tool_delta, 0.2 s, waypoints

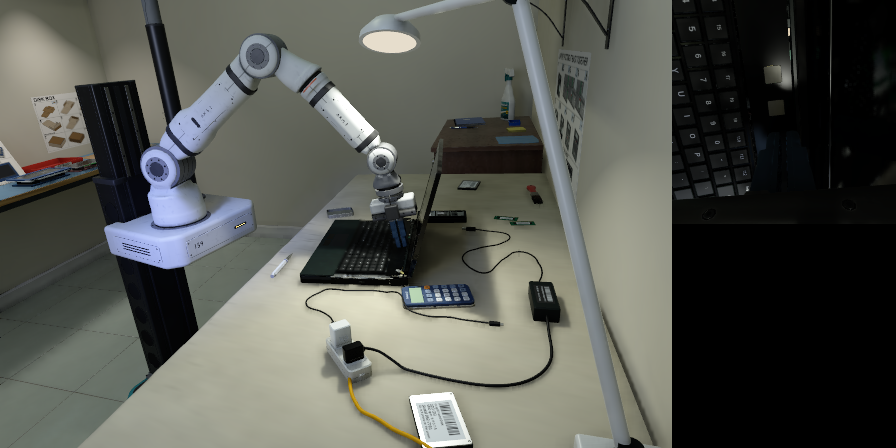R 129 462 1064, 16 99 -4, 96 -17 -21, 4. Base. Camera 505, -3 35 94, 100 9 0

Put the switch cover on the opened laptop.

R500497487500500500536 B499500500
